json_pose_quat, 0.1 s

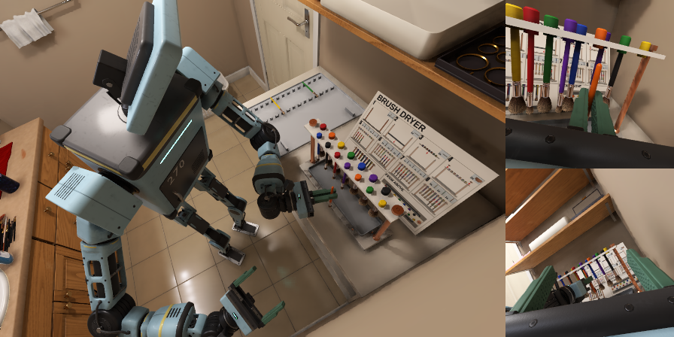R 506 -249 222, 51 73 45, 86 -41 -31, 99. L 589 90 181, 86 52 0, 52 -86 -1, 7. Base. Camera 632 -273 906, -38 42 -82, 89 41 -20
{"right": {"position": [0.506, -0.249, 0.222], "rotation": [0.521, -0.499, -0.158, -0.674], "gripper": 0.099}, "left": {"position": [0.589, 0.090, 0.181], "rotation": [0.192, -0.680, -0.187, -0.682], "gripper": 0.007}, "base": [0.000, 0.000, 0.000]}

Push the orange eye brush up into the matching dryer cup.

{"left": {"position": [0.589, 0.091, 0.180], "rotation": [0.191, -0.682, -0.187, -0.681], "gripper": 0.000}}
